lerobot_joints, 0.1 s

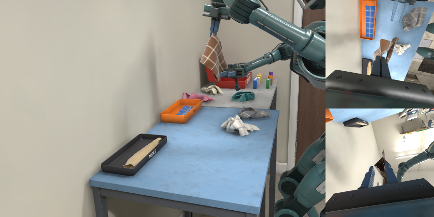R joints 64 60 -84 101 7 45 64, 459 -99 215, 12 99 10, -99 12 1, 30. L joints 122 14 -86 74 106 -104 -32, 481 33 413, 21 1 -98, -97 10 -21, 2. Torso joints 372. Base. Camera 125 1398 499, 40 -87 -28, -92 -40 -7
{"right_j1.pos": 63.7, "right_j2.pos": 59.5, "right_j3.pos": -84.0, "right_j4.pos": 100.6, "right_j5.pos": 6.7, "right_j6.pos": 45.0, "right_j7.pos": 64.4, "right_grip.pos": 27, "left_j1.pos": 122.2, "left_j2.pos": 13.6, "left_j3.pos": -85.9, "left_j4.pos": 74.2, "left_j5.pos": 106.4, "left_j6.pos": -103.7, "left_j7.pos": -32.5, "left_grip.pos": 2, "t1.pos": 371.8, "forward.pos": 0.0, "left.pos": 0.0, "turn_left.pos": 0.0}

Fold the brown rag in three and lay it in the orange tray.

{"right_j1.pos": 60.5, "right_j2.pos": 54.6, "right_j3.pos": -82.2, "right_j4.pos": 100.7, "right_j5.pos": 12.1, "right_j6.pos": 43.5, "right_j7.pos": 58.1, "right_grip.pos": 27, "left_j1.pos": 123.9, "left_j2.pos": 12.5, "left_j3.pos": -85.7, "left_j4.pos": 71.1, "left_j5.pos": 107.3, "left_j6.pos": -105.2, "left_j7.pos": -34.0, "left_grip.pos": 0, "t1.pos": 371.6, "forward.pos": 0.0, "left.pos": 0.2, "turn_left.pos": 0.0}
